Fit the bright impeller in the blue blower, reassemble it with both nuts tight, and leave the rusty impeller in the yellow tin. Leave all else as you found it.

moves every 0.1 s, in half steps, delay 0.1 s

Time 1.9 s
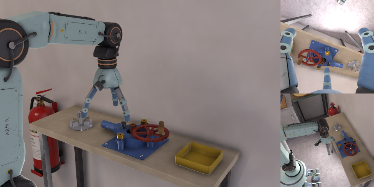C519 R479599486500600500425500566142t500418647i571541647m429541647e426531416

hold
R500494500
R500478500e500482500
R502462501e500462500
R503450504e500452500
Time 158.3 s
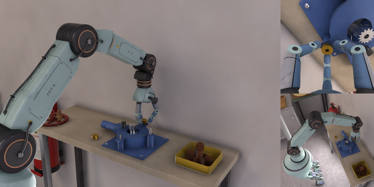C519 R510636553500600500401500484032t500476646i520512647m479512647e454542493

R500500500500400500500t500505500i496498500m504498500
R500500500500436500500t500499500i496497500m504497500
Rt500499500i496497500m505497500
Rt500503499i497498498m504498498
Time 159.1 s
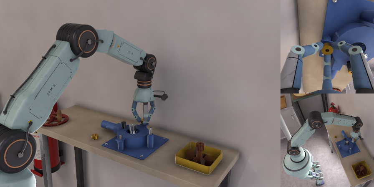C519 R510637553500600500419500442021t500481646i516510646m484510646e454542493

R500498500500586500500
R500498500500602500500
R500498500500606500500
R500498500500610500500
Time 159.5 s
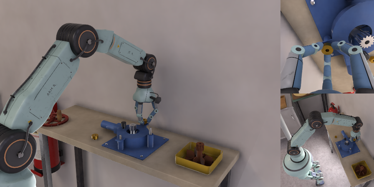C519 R510637553500600500400500508021t500481646i516509646m484510646e454542493

R500498500500610500500
R500498500500606500500
R500498500500608500500
R500498500500608500500
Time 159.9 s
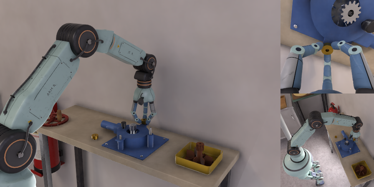C519 R510637553500600500438500578021t500481646i516509646m484510646e454542493

R500500500500608500500i480491489m517489490
R500500500500608500500
R500498500500610500500
R500498500500610500500
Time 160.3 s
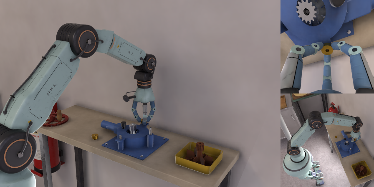C519 R510637553500600500514500599021t500481646i516510646m484509646e454542493

R500498500500608500500
R500498500500608500500
R500498500500608500500
R500498500500608500500
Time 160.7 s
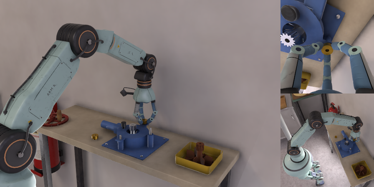C519 R510637553500600500581500558021t500481646i516510646m484509646e454542493

R500500500500608500500
R500500500501604498500
R500498500501594498500t500511496i486492493m514493493
R500498500500562500500t500504499i495497498m505497498
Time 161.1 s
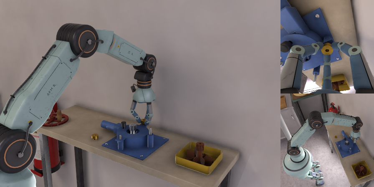C519 R510637553500600500599500486021t500481646i516510646m484509646e454542493

R500498500500528500500t500499500i501500500m499500500
R500500500500508500500t500497500i502502500m497501500
Rt500496499i503502499m497502499
hold
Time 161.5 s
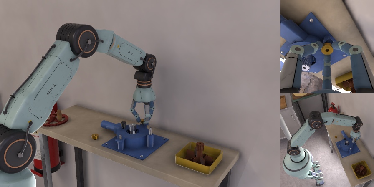C519 R510637553500600500596500473027t500478646i518511646m481511646e454542493

Ri502501500m498501500
R500500500500492500500t500499501i502501501
R500500500500456500500t500499501m499501501
R500500500500416500500
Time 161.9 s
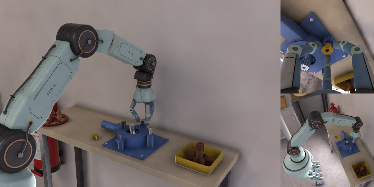C519 R510637553500600500599500487032t500476647i521513647m479512646e454542493

R500500500500396500500i501500500
R500500500500392500500
R500500500500392500500
R500500500500392500500
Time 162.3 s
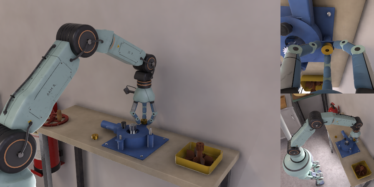C519 R510637553500600500579500562033t500475647i521513647m479512647e454542493

R500500500500392500500
R500500500500392500500
R500500500500392500500
R500500500500392500500
